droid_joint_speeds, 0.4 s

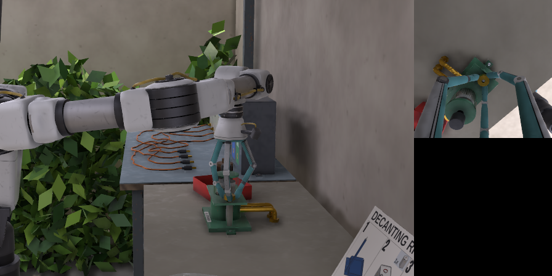R joints 105 25 -94 79 -82 92 47, 595 -32 943, 0 0 -100, -99 -11 0, 23, tips 0 -17 198, 18 6 199, -13 13 198. Torso joints 278. Camera 263 -1552 1377, 17 97 -18, 98 -18 0

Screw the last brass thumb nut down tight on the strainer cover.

[0.00, 0.00, 0.00, 0.00, 0.00, 0.00, 0.00, 0.86, 0.000, -0.060, 0.022, 0.092, 0.025, 0.035, -0.055, 0.064, 0.031, 0.000]
